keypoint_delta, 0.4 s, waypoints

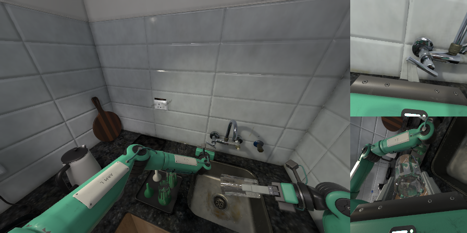R 259 428 246, -82 42 39, 56 75 35, 63. L 221 556 631, 35 3 94, 94 3 -35, 0. Base. Camera 697, 0 47 88, 100 0 0

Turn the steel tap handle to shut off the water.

R500499498509514507491488496 L499500499501499500501499500 B500500500
